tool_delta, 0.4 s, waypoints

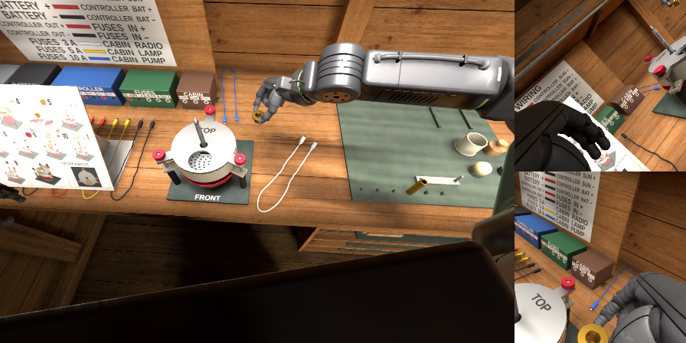R 5 371 364, -47 87 -15, -30 0 96, 14, tips 13 21 105, 13 58 105, 5 37 56, -8 35 50, -18 34 45. L -478 413 153, 15 91 39, -33 42 -84, 32, tips 13 -17 105, 20 -62 105, 5 -61 105, -8 -34 56, -18 -33 50. Base. Camera 1445, 0 87 50, 100 0 0

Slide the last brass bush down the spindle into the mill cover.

R633536549511500482486t500507499i501493499m500500500r500499501l500500500 L500500500500500500499t500500500i500499500l500500500 B500500500
